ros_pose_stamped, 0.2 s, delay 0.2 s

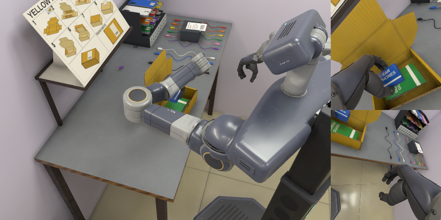R 339 -272 142, -14 0 -99, 99 0 -14, 30, tips 15 24 124, 24 70 125, 6 70 125, -10 40 66, -21 39 60. L 501 27 117, 0 0 -100, -91 -41 0, 50, tips 16 -12 124, 24 -77 126, 7 -77 125, -10 -43 56, -22 -42 50. Base. Camera -202 651 1005, 53 -44 -73, -65 -76 -2
right_pose: {position: {x: 0.3388, y: -0.2716, z: 0.1424}, orientation: {x: -0.706, y: -0.705, z: 0.048, w: 0.051}}
right_gripper: {position: 0.0301}
right_thumb: {thumb_x: 0.0149, thumb_y: 0.0245, thumb_z: 0.1241}
right_index: {index_x: 0.0238, index_y: 0.0696, index_z: 0.1249}
right_middle: {middle_x: 0.0061, middle_y: 0.0695, middle_z: 0.1247}
right_ring: {ring_x: -0.0099, ring_y: 0.0400, ring_z: 0.0658}
right_little: {little_x: -0.0214, little_y: 0.0388, little_z: 0.0598}
left_pose: {position: {x: 0.5007, y: 0.0272, z: 0.1169}, orientation: {x: 0.840, y: -0.543, z: 0.001, w: 0.001}}
left_gripper: {position: 0.0505}
left_thumb: {thumb_x: 0.0156, thumb_y: -0.0118, thumb_z: 0.1242}
left_index: {index_x: 0.0238, index_y: -0.0774, index_z: 0.1255}
left_middle: {middle_x: 0.0065, middle_y: -0.0772, middle_z: 0.1254}
left_ring: {ring_x: -0.0098, ring_y: -0.0428, ring_z: 0.0558}
left_little: {little_x: -0.0219, little_y: -0.0418, little_z: 0.0504}
base: {forward: 0.0000, left: 0.0000, turn_left: 0.000}

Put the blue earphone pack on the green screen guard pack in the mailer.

right_pose: {position: {x: 0.3388, y: -0.2715, z: 0.1425}, orientation: {x: -0.706, y: -0.705, z: 0.049, w: 0.050}}
right_gripper: {position: 0.0303}
right_thumb: {thumb_x: 0.0150, thumb_y: 0.0243, thumb_z: 0.1241}
right_middle: {middle_x: 0.0060, middle_y: 0.0687, middle_z: 0.1247}
right_ring: {ring_x: -0.0100, ring_y: 0.0403, ring_z: 0.0653}
right_little: {little_x: -0.0207, little_y: 0.0388, little_z: 0.0596}
left_pose: {position: {x: 0.5009, y: 0.0267, z: 0.1093}, orientation: {x: 0.840, y: -0.543, z: 0.001, w: 0.001}}
left_gripper: {position: 0.0359}
left_thumb: {thumb_x: 0.0161, thumb_y: -0.0210, thumb_z: 0.1234}
left_index: {index_x: 0.0228, index_y: -0.0734, index_z: 0.1247}
left_middle: {middle_x: 0.0064, middle_y: -0.0721, middle_z: 0.1244}
left_ring: {ring_x: -0.0099, ring_y: -0.0430, ring_z: 0.0557}
left_little: {little_x: -0.0212, little_y: -0.0409, little_z: 0.0511}
base: {forward: 0.0000, left: -0.0001, turn_left: 0.000}
